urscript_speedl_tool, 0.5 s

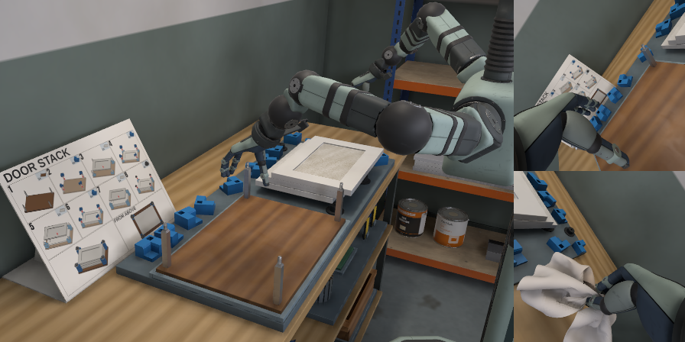R 390 538 1872, -1 100 1, -96 -1 28, 1, tips 13 29 105, 18 42 105, 4 43 106, -11 38 102. L -6 496 1087, 0 100 0, 83 0 -55, 81, tips 13 10 103, 18 -89 104, 3 -89 105, -11 -90 102. Base. Camera 716, 1 41 91, 100 -3 0

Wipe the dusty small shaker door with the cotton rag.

speedl(in_tool([0.273, 0.047, -0.008, 0.00, 0.00, -0.06]), a=5) # right
rq_move(255) # right
set_thumb([0.000, 0.000, 0.000]) # right
set_index([0.000, 0.000, 0.000]) # right
set_middle([0.000, 0.000, 0.000]) # right
set_ring([0.000, 0.000, 0.000]) # right
speedl(in_tool([-0.002, 0.000, 0.001, 0.00, 0.00, 0.00]), a=5) # left
rq_move(0) # left
set_thumb([0.000, 0.000, 0.000]) # left
set_index([0.000, 0.000, 0.000]) # left
set_middle([0.000, 0.000, 0.000]) # left
set_ring([0.000, 0.000, 0.000]) # left
set_base([0.000, 0.000, 0.000])
